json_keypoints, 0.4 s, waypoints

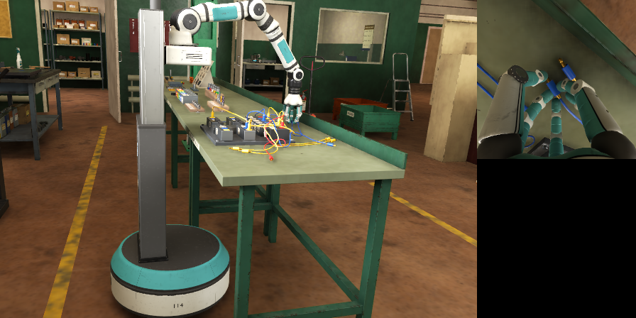R 673 137 885, 2 5 -100, -34 -94 -5, 41, tips 0 -37 147, 13 -3 147, 15 20 147, -14 19 147, -13 -3 147. Base. Camera -199 -1914 1259, 26 93 -26, 96 -26 4
{"arm": {"points": [671.0, 131.6, 1004.6, 683.4, 166.1, 886.3, 662.6, 108.8, 883.2], "thumb": [0.0, -37.0, 147.0], "index": [12.6, -3.5, 147.1], "middle": [14.9, 19.7, 146.8], "ring": [-14.4, 19.0, 146.8], "little": [-12.7, -3.4, 147.0]}, "base": [0.0, 0.0, 0.000]}

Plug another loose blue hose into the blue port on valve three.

{"arm": {"points": [671.9, 136.7, 1026.7, 682.5, 166.0, 906.8, 661.2, 108.5, 906.5], "thumb": [0.0, -36.4, 147.0], "index": [8.1, -3.3, 144.9], "middle": [14.1, 20.0, 146.0], "ring": [-14.4, 20.1, 146.7], "little": [-7.4, -3.2, 144.6]}, "base": [0.1, 0.0, 0.000]}
